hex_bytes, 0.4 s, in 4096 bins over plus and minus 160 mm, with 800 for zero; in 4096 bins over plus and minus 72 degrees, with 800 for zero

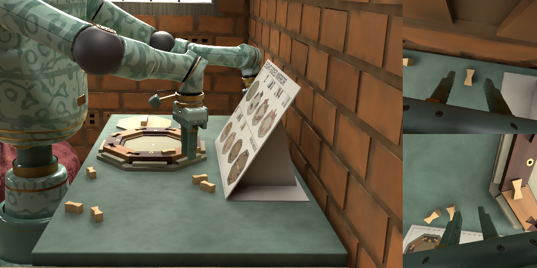R -24 396 1128, 0 100 0, -40 0 92, 31. L 216 406 1497, 32 95 0, -4 2 -100, 54. Base. Camera 1284, 1 29 96, 100 -2 0

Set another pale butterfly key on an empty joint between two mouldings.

7786228747FB80380CB8C800800800800800800833800800800
